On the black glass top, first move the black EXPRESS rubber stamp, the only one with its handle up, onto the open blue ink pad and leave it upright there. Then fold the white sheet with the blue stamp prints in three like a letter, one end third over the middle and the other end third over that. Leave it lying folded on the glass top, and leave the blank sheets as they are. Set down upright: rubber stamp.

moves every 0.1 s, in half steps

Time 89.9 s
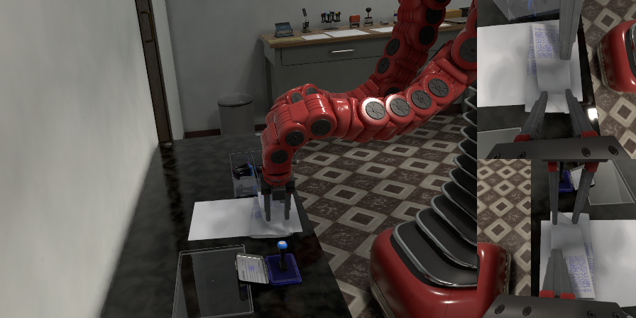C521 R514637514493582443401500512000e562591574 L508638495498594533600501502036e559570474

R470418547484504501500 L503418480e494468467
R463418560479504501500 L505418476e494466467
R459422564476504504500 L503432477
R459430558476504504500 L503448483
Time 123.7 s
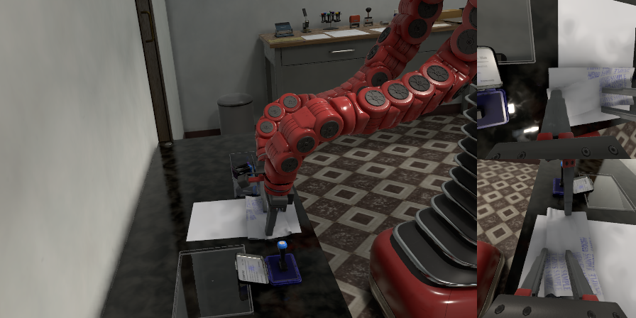C521 R507645515500571429400499499036e555589575 L502645487482596523492475597000e561568480

Re498522513 L502504496e492574541
Re498522513 Le490574539
Re498522513 Le492572541
Re498522513 Le490572542
Re498522513 Le490572542
Re498522513 Le490572542
Re498522513 Le490572542
Re498522513 Le490572542
Re498522513 Le490572542
hold
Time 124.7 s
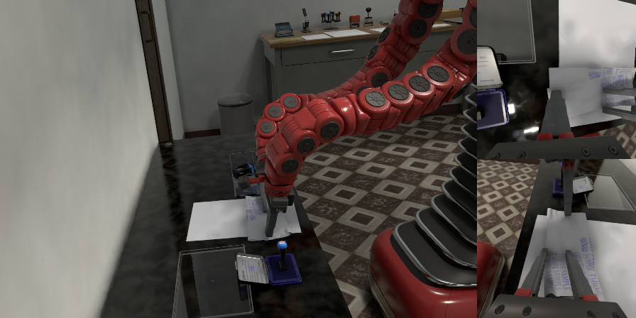C521 R507645515500571429400500499036e555589575 L502646487482596523492476597000e561568480

hold
L500484497501514504500
L501468499500528508500e514502459
L503452500497542514500e519506438
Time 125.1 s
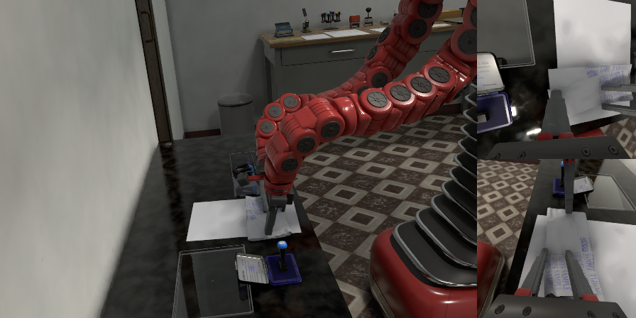C521 R507645515500571429400499499036e555590575 L501643486481595524500475597000e562568478

L506446500498552516500e520508431
R503506500 L506442503498556518500e519506438
R503504500 L504438502499556520540e510504444
R504492502e500502497 L509436497498556518500e510498452
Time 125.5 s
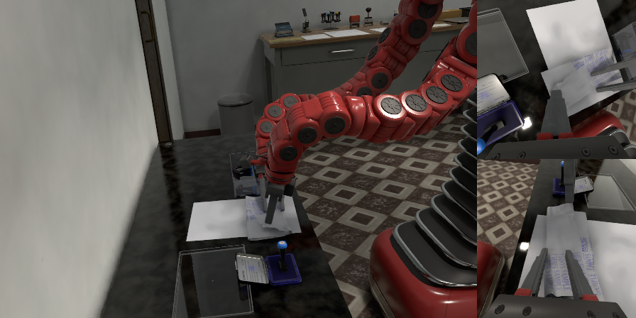C521 R507645515500571429400500499036e555590575 L502635487481594528530478593000e565569468

R503474503e501494501 L513432493498554518500
R503452503e503486500 L519432488498556518500
R501430504e500480500 L527434482500554517500
R500420508 L529436481500552517500
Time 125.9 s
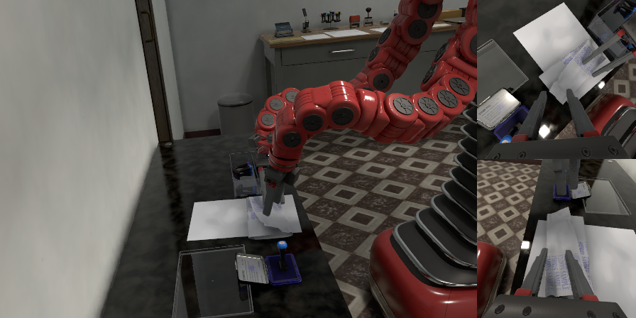C521 R508638516500571430400500499036e556589575 L505625484480592533558484580040e567567461

R501418518 L532444481500548514500
R496412531 L527454485498540513500
R497412541 L520464489498530510500
R494416547 L513478493500518506500
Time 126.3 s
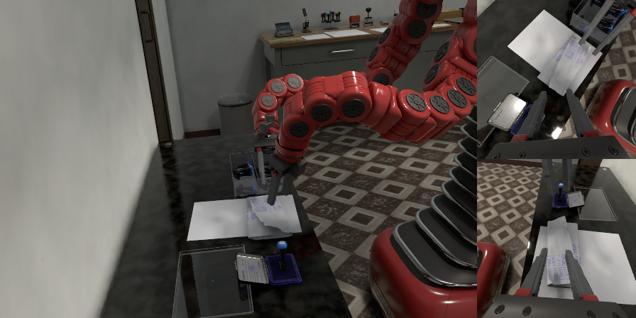C521 R507625521499571430400499500036e555585578 L509618482481591536574490566040e570564455

R499428542
R498450530
hold
hold
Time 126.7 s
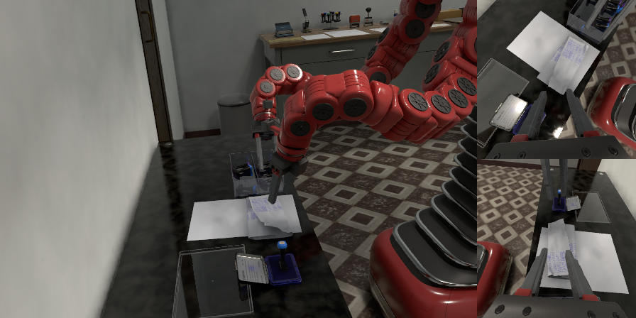C521 R507618525500571430400500499036e554581581 L509617482482591537576490564040e570563454

hold
hold
R504516472 L503506506499510501480
R509536442 L505514509498520504500
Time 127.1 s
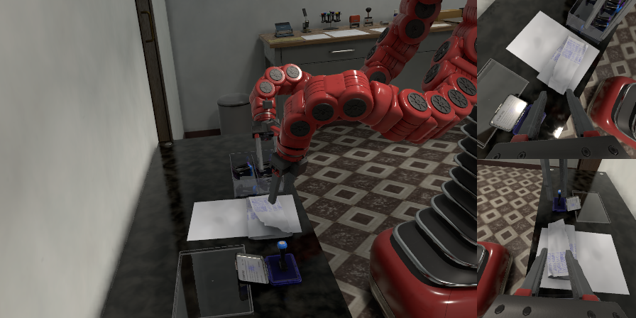C521 R507619524500571430400500499036e554581581 L509617482482591537577490563038e570563454

R513558408 L508522514497532506500
R514568396 L509526516497540506500
R513572397 L509530519496546507500
R514572413 L511532520497548508500
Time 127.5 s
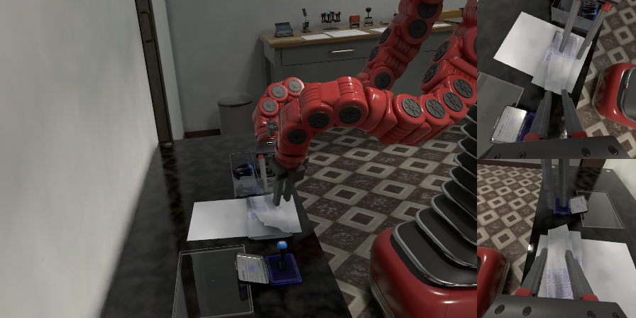C521 R509630508501571430400501499036e555585571 L511622484487591539589493545020e569566456

R509564439 L509534521495550510500
R505556465 L509536521497548508500
R503550483 L508536520496544507500
R500546492 L508536517497536506500
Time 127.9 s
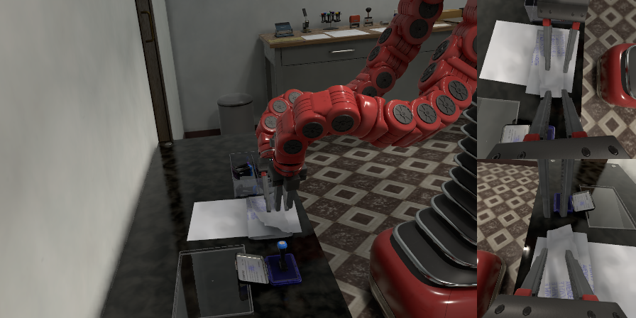C521 R509639502501571430400500499036e556587566 L512628488494592540598498521020e566569459

R502542496 L507536513497528506500
R501538499 L505538509498518504500
R500530500 L503540506
R500524500 L500542506499504501500
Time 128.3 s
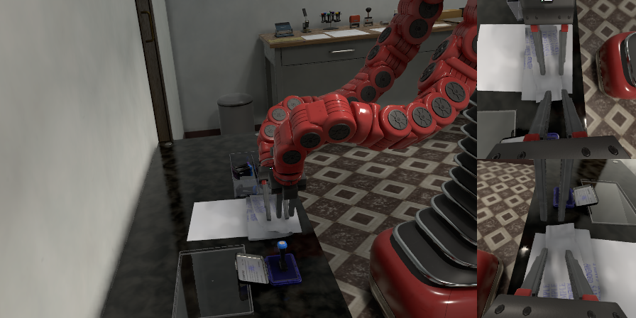C521 R509644501500571429400500499036e555589565 L513634489496592540599500511020e565572462

L498542504
L500544503
L501544501
L501542501
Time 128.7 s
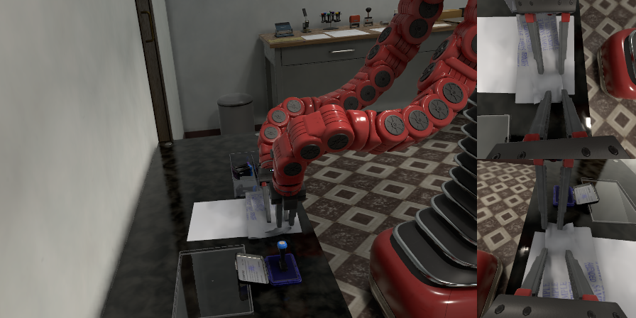C521 R509645501500571429400500499036e555589565 L513642489496592539599500511020e564575465

L500536500
L499530501
L500520500
L501512501
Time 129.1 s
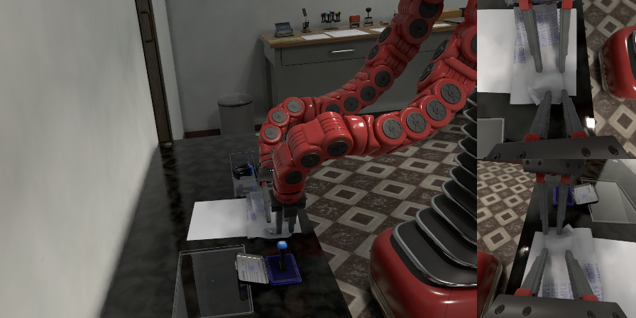C521 R509645501500571429400500499036e555589565 L512646489496592539599500511019e564577466

R504508502
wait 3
L501498499
L501492499
L499486499
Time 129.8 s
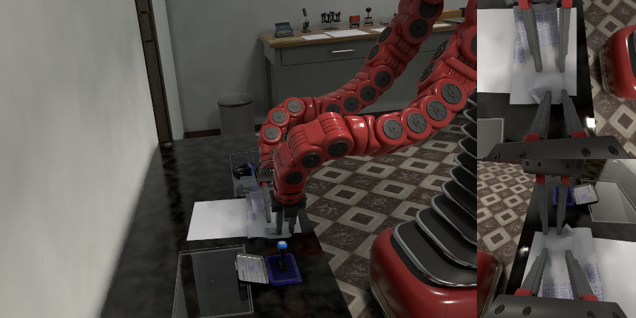C521 R509645501500570429400499500036e555589565 L512646489495592539599500511020e564578466

L499478499
L497470497
L496462496
L493454496
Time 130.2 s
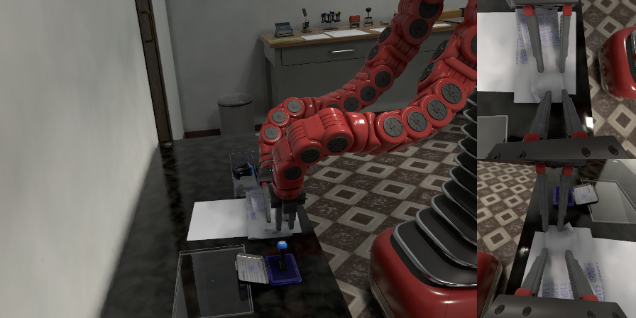C521 R509645501500570429400499499036e555589565 L512642489496592539599500511020e564576465

L493448496
L493450496
L495456494
L497470494
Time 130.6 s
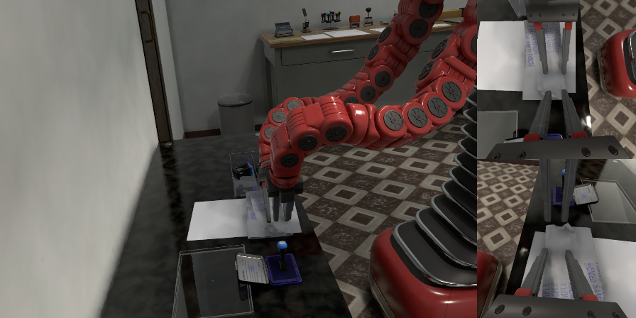C521 R509645501500571429400499499036e555589565 L511635488495592539599500511020e563572464

hold
hold
hold
hold
R504490502 L500496494507486499497
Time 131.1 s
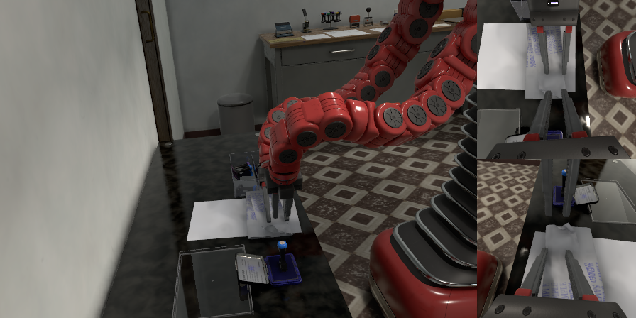C521 R509645501500571429400499499036e555589565 L510633488496592539599500511020e563571463

R504472502 L498492486511470498497
R504454502 L496488476519454496500
R504446499 L495482472521444496500
R503456497 L497482470526438495500
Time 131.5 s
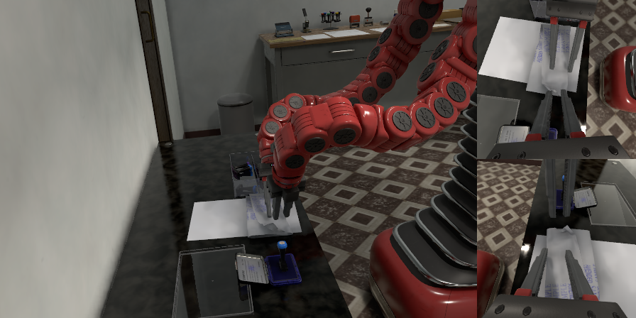C521 R509640502500571430400500499036e557588565 L510632485489589544595497530017e567572458

R504472493500500500464 L495482472528434495500
R510488482 L495484474528432495500
R515494469 L496488479527432497500e566516465
R520500457 L500492486527434497500
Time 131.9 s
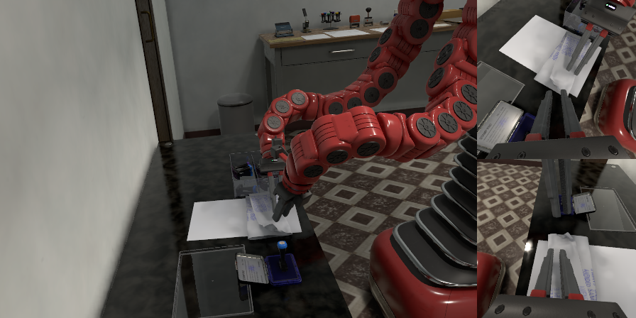C521 R511637499500571430400500499004e557588563 L509630480475583550578487561017e576575451

R521502450 L500496494527434497500
R521504447 L503506500528432495500
R521506450 L505508506528432495500
R515506461 L507514510526438495500
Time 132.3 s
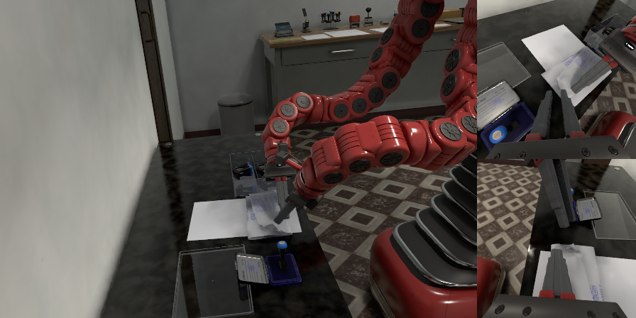C521 R513638491500571430400500499000e559588558 L509630480458576549552475582017e587578448

R511510473 L504514510523446498500
R506514486 L502514511516462499500
R504522493 L500514511
R503528497 L497516511504490499500
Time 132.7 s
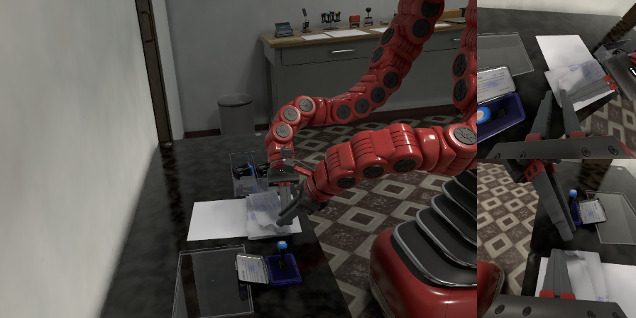C521 R515640488500571430400500499000e560589556 L509633481448572545530466589017e595582449

R501530499 L494514511
R500528500 L490512510
R499522499 L491508508
R500516500 L493506507
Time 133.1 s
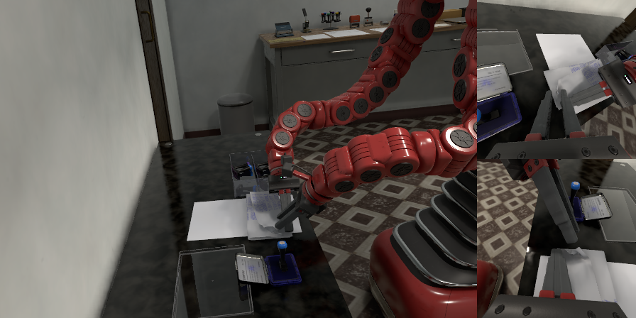C521 R515645487500571430400500499000e560589556 L508635483448572545529465589017e594583450

L497502503
L499500501
R503506503501500499500
hold
hold
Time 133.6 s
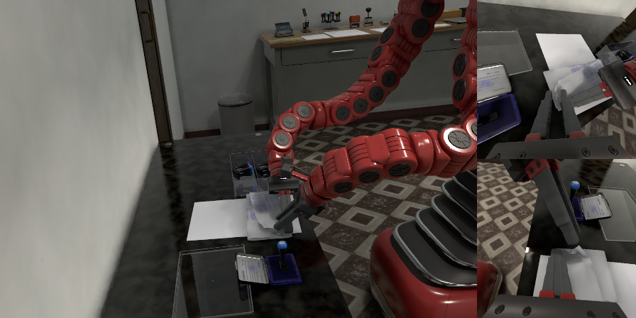C521 R514645487500571429400500499000e559589556 L507636483448572545529465589017e593584451

L496504504
L490512510
L484522512
L481526515
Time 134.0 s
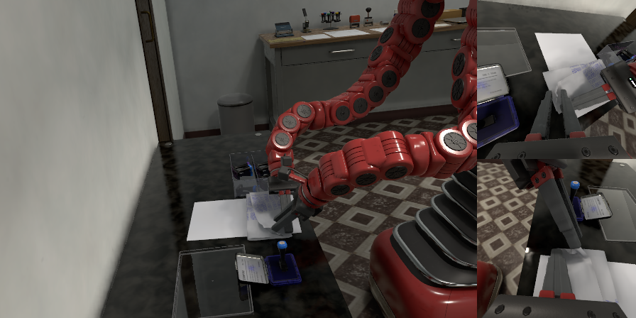C521 R514645487500571429400500500000e559589556 L506638484448572545529465589017e592585452

L483526514
L484522512
L491514508
hold
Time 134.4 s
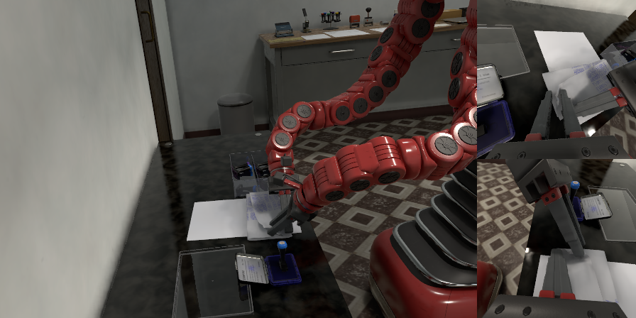C521 R514645487500571429400500499000e559589556 L503641486448572545529465589017e589587455

hold
L500500503499500501483
hold
hold
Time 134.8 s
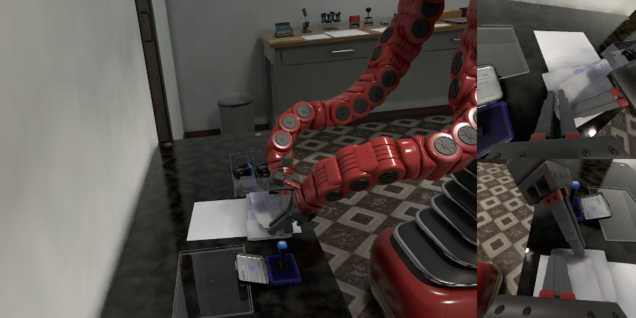C521 R514645487500571429400500499000e559589556 L503642486447572545529466589002e589587455

hold
hold
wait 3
L499498499502502493500
L494500497502502484500
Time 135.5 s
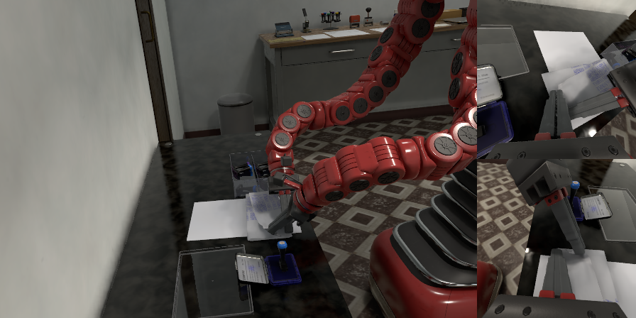C521 R514645487500571429400500499000e559589556 L503642486448572545529465589001e589587455

L490500498502504476500
L484500498501506469500
L484502498501506466500
L484500498501508463500
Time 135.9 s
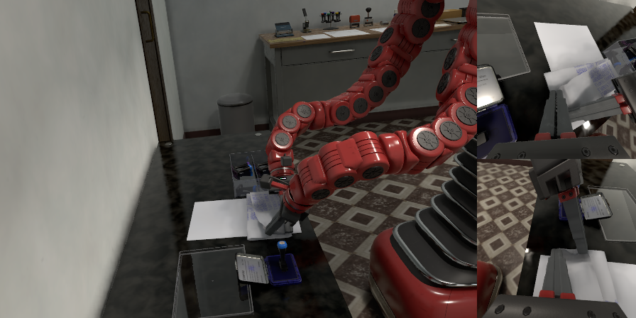C521 R514645487500571429400500500000e559589556 L501642486460579547526460588001e578583457

L486500500501506463500
L487498501502506465500
L487498501502504470500
L490498504502506476500
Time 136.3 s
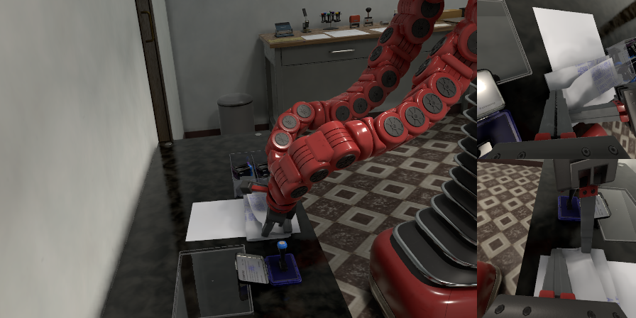C521 R514645487499571429400499500000e559589556 L499643485477584549521455587001e561574464

L496496507499504484500
hold
hold
hold
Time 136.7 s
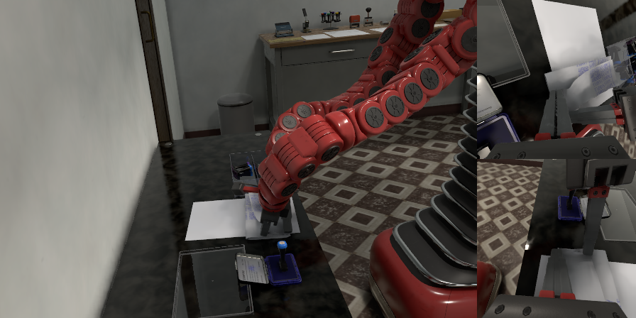C521 R514645487499571429400499500000e559589556 L499643486484585550519453586001e554569467

hold
hold
L494498497
hold
L492498497
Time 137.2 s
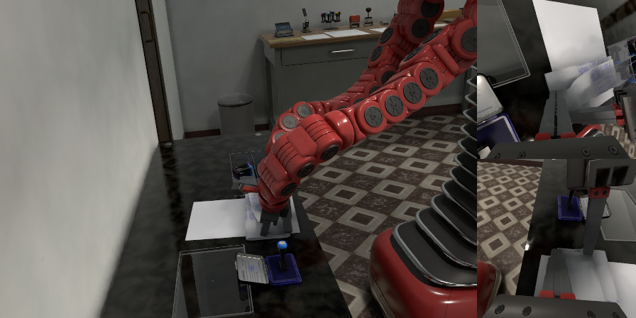C521 R514645487499571429400499500000e559589556 L499643486485585550519453586001e554569468

hold
hold
L500498500
L503498500
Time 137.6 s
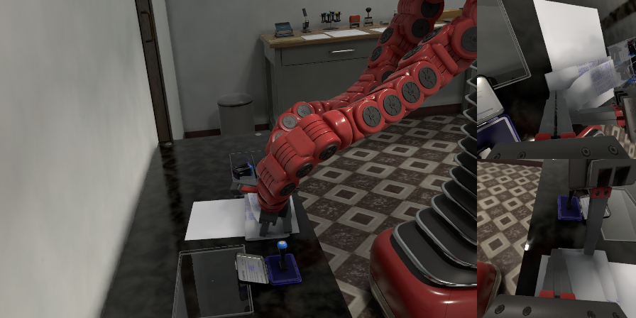C521 R514645487499571429400499500000e559589556 L498643486485586550519453586001e553568468

L504498499501500501512
hold
hold
hold
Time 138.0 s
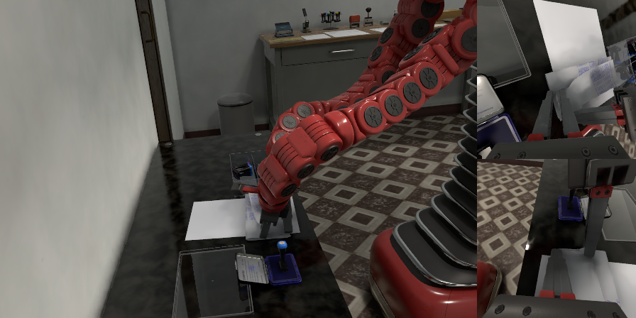C521 R514645487500571429400499500000e559589556 L498643486484585550519453586013e553569467

hold
L503492497
L504484493
L506478489
L506474483
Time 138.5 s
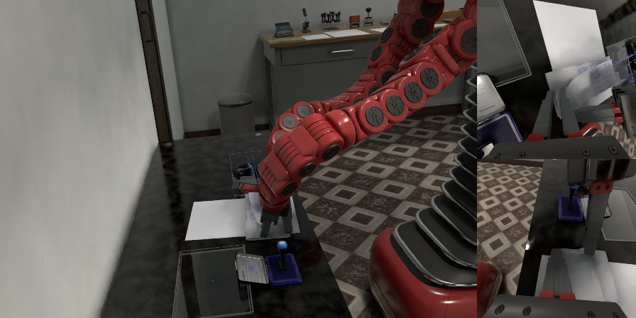C521 R514645487500571429400499500000e559589556 L499642485484585550519453586013e554568467

L506472480
L505470482
L505472485
L505476487
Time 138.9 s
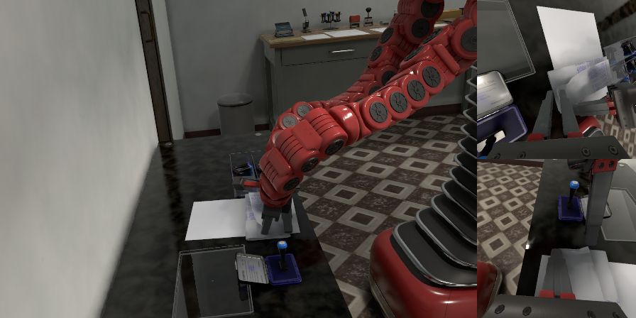C521 R514645487500571429400499500000e559589556 L499638482484585550519453586013e555566465

L504484493
L503492497500500500500
L503496500
hold
hold
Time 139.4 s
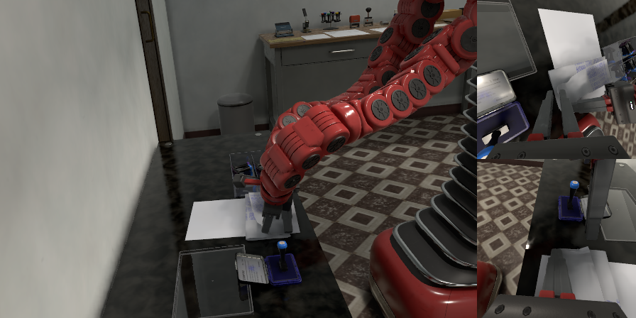C521 R514645487500571429400499500000e559589556 L500636481484585550519453586013e556565464

hold
R506490500 L506480500
R506472500 L510462496499500501532
R504450502 L519446491496508504500e527488482
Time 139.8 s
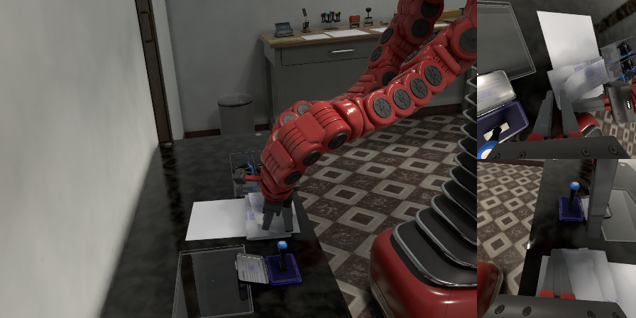C521 R515644487500571430400500499000e560589555 L500633480484585550520453586013e556565464

R501434504500500500540 L529442490493516510500e541496467
R501428513500500500540 L541442486485532517500e555504451
R502428526500500500540 L551442487482546522500e561506442
R500426550500500500540e495488535 L561446483477556528500e566506435
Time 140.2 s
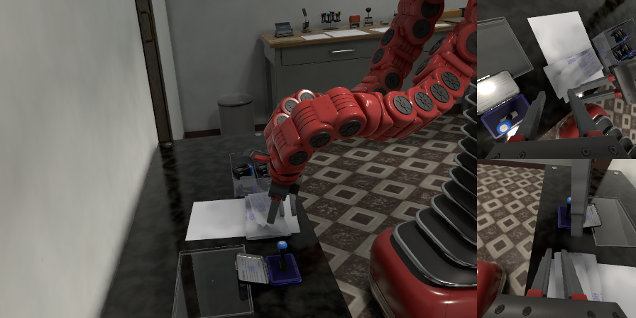C521 R515633489500571430400499500025e561587556 L506624478484588545538463585045e565564457

R503428577500498500527 L561448483476560530500e563506441
R501428600 L561454483475560532500
R505432613499498499500 L554456485478558529500
R505438611 L544466489482546522500
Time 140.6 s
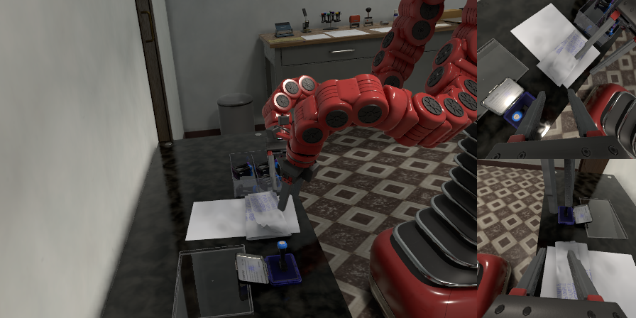C521 R515622504499571430400499500045e561586565 L515617475482591538568483572045e575564449

R503446596e488482575 L531476490487532515500
R502464564e487484556 L517486495494518508500
R502480537
hold
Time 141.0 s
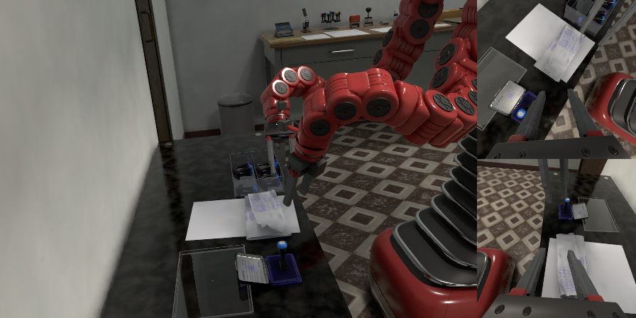C521 R515617514500571430400500500045e560584574 L518615474482591537576489565045e578563446

R501496504 L503496500500502500500
hold
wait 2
L500498500
R494504508503500500500 L491506508499500501460
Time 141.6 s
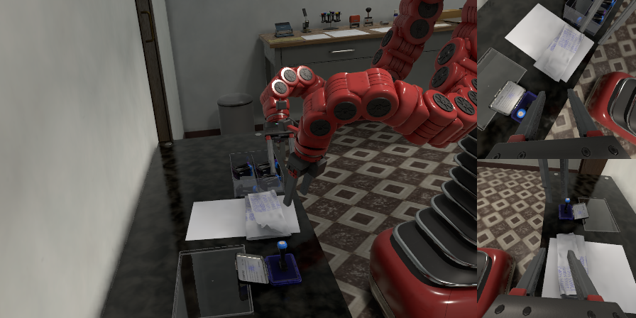C521 R515617514500571430400500499045e560584575 L518615474482591537576489564045e578563446

R484518521508500500500e483494514 L478520521499500501460
R471532536517502500500e474488519 L461538537500500500460
R462544550523502501500 L446552551500500500466
R456552555525504501500 L440562559
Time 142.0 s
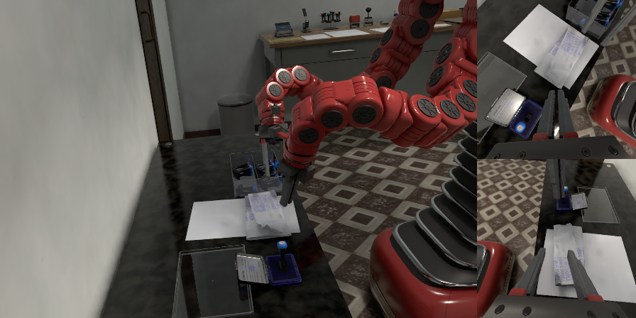C521 R511622520500577436400500500045e557583577 L512621480482591537576489564000e574566451

R454558560525504501500 L440568562
R457558554523504501500 L446570554
R466558546520502501500 L456568544
R476556533 L469564529
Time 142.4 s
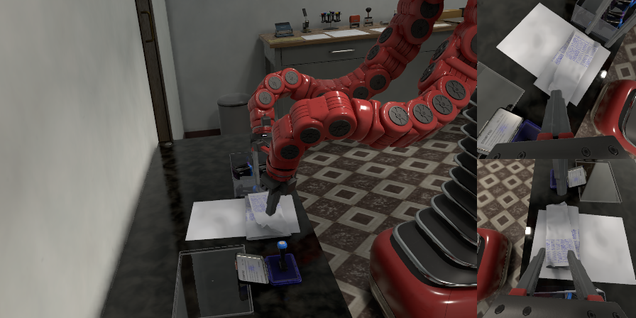C521 R504631528499584445400500501045e552580578 L503632488482591538576488564000e565571462

R489558521508500500500 L483558516
R497554514 L491552505
R498548507 L496546498
R501542504 L500538497
